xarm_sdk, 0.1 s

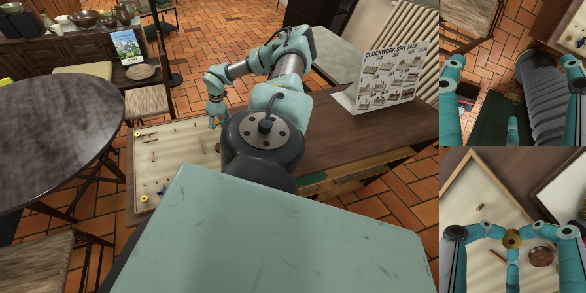R 253 -622 50, 0 0 -100, -82 58 0, 21, tips 0 -20 132, 16 9 132, -15 9 132. L 487 56 375, 0 0 -100, 0 -100 0, 142, tips 0 82 147, 71 -41 147, -71 -41 147. Base. Head -71 53. Camera 49 -73 658, 19 -57 -80, -95 -33 0
right.set_servo_cartesian([252.9, -621.7, 50.4, -179.8, -0.2, -125.3])
right.set_gripper_position(124)
right.move_thumb(0.0, -19.6, 131.9)
right.move_index(16.0, 8.6, 131.8)
right.move_middle(-15.1, 8.6, 131.8)
left.set_servo_cartesian([487.3, 56.4, 374.9, -179.9, 0.1, 0.1])
left.set_gripper_position(850)
left.move_thumb(0.0, 82.0, 146.6)
left.move_index(71.1, -41.0, 146.5)
left.move_middle(-71.1, -41.1, 146.5)
base.move(0.0, 0.0, 0.0)
head.move(-71.0, 53.0)

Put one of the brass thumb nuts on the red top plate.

right.set_servo_cartesian([249.2, -621.1, 71.6, -179.8, -0.1, -100.3])
right.set_gripper_position(35)
right.move_thumb(0.0, -12.6, 127.9)
right.move_index(6.2, 3.6, 125.8)
right.move_middle(-5.2, 3.7, 125.8)
left.set_servo_cartesian([487.7, 56.2, 374.6, -180.0, 0.0, 0.1])
